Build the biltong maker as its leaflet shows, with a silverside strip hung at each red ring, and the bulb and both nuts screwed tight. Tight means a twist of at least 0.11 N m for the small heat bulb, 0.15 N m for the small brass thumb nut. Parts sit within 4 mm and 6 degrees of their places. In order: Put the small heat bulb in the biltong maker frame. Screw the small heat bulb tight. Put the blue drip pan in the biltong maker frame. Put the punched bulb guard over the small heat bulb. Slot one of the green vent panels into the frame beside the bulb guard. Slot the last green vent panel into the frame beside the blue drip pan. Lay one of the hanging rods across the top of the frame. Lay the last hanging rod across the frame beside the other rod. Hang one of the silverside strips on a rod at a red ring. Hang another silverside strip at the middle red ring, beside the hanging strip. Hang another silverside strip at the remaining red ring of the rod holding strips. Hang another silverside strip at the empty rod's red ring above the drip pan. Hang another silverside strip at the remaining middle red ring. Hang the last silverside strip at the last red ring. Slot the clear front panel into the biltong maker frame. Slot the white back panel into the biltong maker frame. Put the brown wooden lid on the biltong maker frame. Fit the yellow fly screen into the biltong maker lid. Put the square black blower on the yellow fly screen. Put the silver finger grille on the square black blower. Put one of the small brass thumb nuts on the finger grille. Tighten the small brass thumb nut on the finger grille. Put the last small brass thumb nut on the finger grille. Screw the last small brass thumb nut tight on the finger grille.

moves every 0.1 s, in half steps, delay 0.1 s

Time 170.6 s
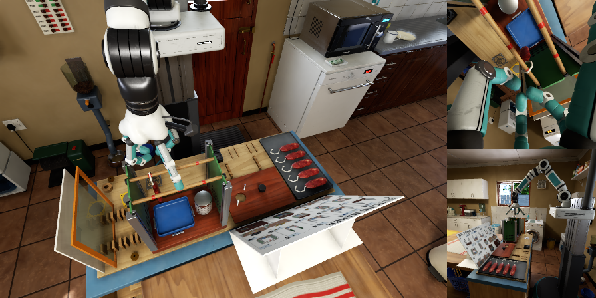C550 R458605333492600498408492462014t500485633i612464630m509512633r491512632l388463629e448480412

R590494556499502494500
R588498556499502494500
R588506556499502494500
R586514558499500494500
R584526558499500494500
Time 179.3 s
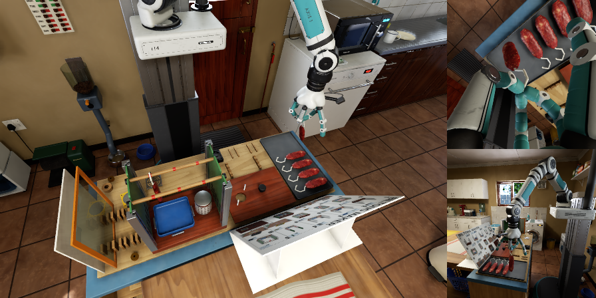C550 R577641409502600497406500467001t500492632i592470643m505508633r495507632l409470644e511505437

R422446443500500502500
R418444441i498500501m499496497l502501501
R418444439
R418442439
R418442439
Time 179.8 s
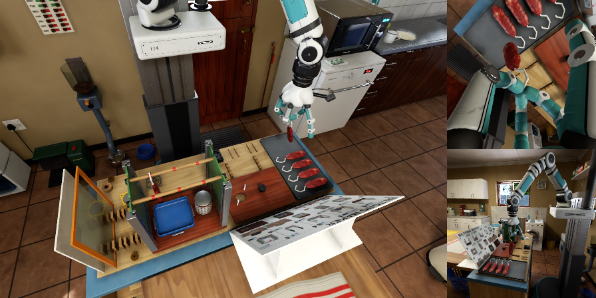C550 R557627393501600497406500467001t500492632i590471645m506507633r495507632l411471645e497492431

R418444440500500502500
R418444440
R418444438
R418444439498500502500
R418444440
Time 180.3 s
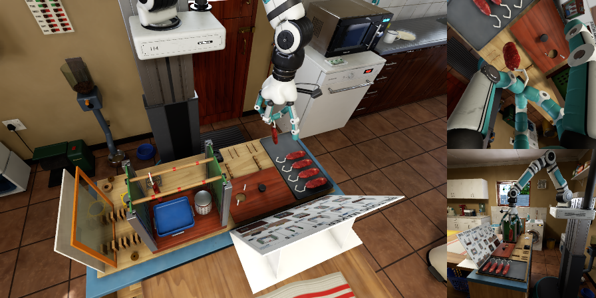C550 R536613376501600497406500467001t500492632i590471645m506507633r495507632l411471645e481481428

R418444440
R416444440500500502500
R416444440
R416444440500498504500
R416446440
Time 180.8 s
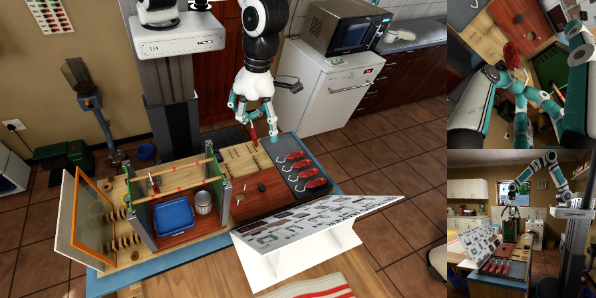C550 R514598360500600496406499466001t500492632i590471645m506507633r495507632l411471645e467475428

R418446440
R416446442
R416444440
R416446440498498502500
R414452440498496502500
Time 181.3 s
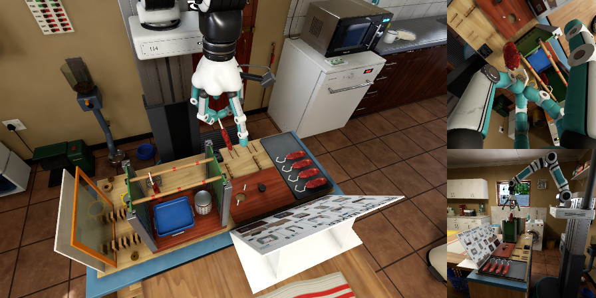C550 R492584343499600496406498466001t500492632i590471645m506507633r495507632l411471645e457472428

R414460440498496502500
R420478445500494502500t500504498m500496498r500496498
R429492452500492502500
R446500464500494502500
R464498478498496500500
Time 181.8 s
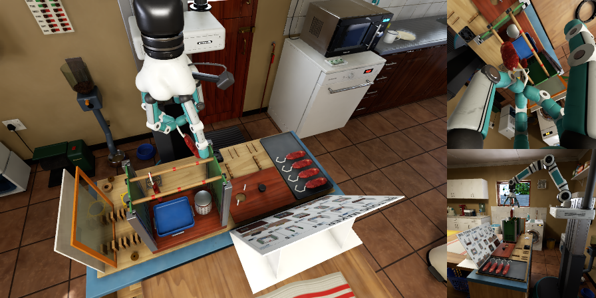C550 R472577328499600495408497460001t500492633i590471645m506507633r495506632l411471645e451474423

R481498492
R492498499
hold
hold
R500536500498496502500
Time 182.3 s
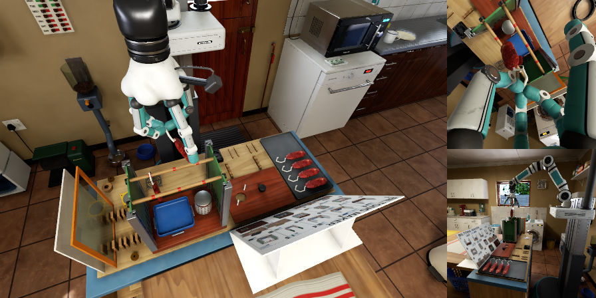C550 R469578326499600495409497459001t500492633i590471645m506507633r495506633l411471645e449474421

R500576500496494502500
R500596502496496500500
R498592502
R498586504
R498578504
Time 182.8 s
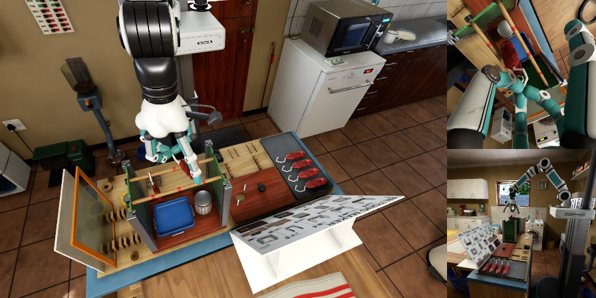C550 R469598326498600493410495457002t500492633i590471645m506507633r494506633l411471645e451479415

R497564506
R495554508
R495548508
R495544511
R490526521
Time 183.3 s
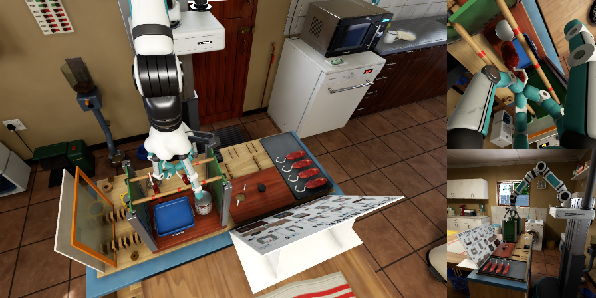C550 R469615327498600492410495457002t500492633i590471645m506507633r494506633l411471645e453485407

R486512533
R486506535
R487510529
R490512517
R495514508
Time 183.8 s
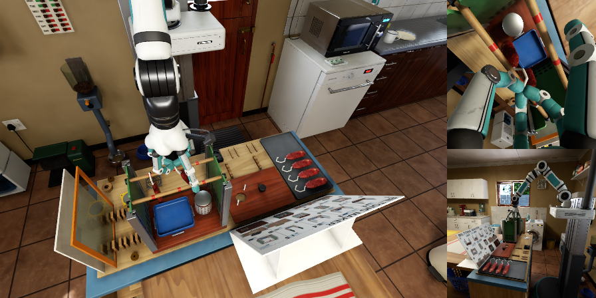C550 R466619334499600492410495457002t500492633i590471645m507507633r494506633l411471645e452483408

R498512504
R498510502
hold
hold
Rt500505496
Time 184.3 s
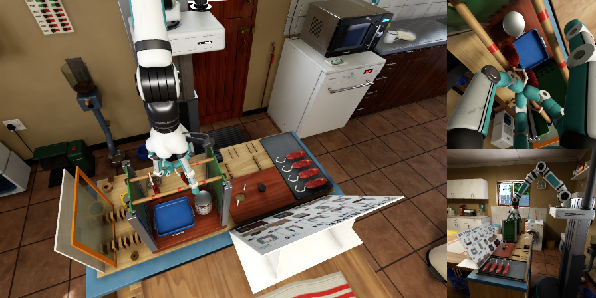C550 R466622334498600492410495457002t500492633i590471645m507507633r494506633l411471645e452485407

hold
Rt500504497m499498498r500497498
Rt500501499m500499499r500499499
Rt500499500m500501500r500501500
Rm501501500
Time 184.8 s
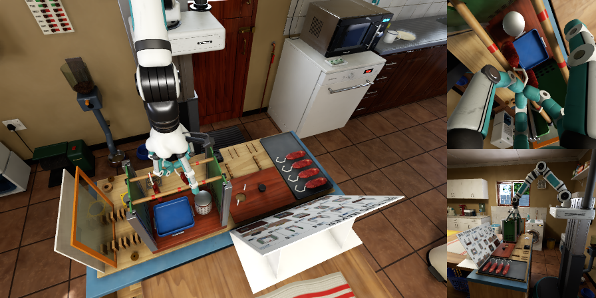C550 R466622334498600492410495457002t500491633i590471645m507507633r494507633l411471645e452485407

Rt500499500r499501500
Rt500497500i504499498m501502500r498502500l496499498
Rt500495500i512496493m502504500r497504500l488496493
Rt500495499i516495491r498504500l487496492
Ri515495490l487496492
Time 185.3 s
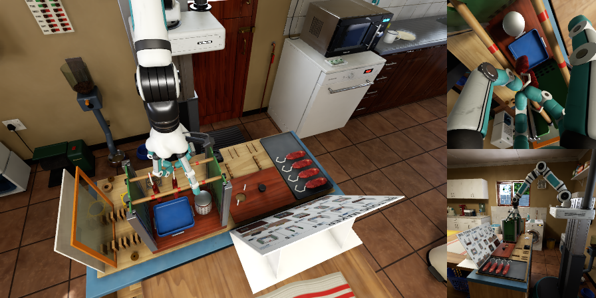C550 R466622334499600492410495457010t500487633i597468641m508510633r492510632l404469642e452485407

Ri511497491l489496492
Ri504499496l490497492
Ri504499497l493498494
hold
R498486502l498499498
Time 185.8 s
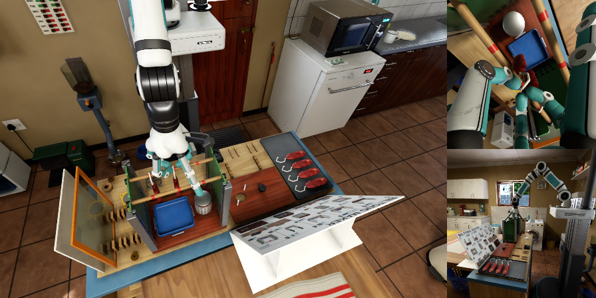C550 R466622334499600492410495457014t500485632i607465634m509512633r491512633l389464630e452485407

R498472502i504499497
R498452502i504499496
R498442504
R498436502
R500442502
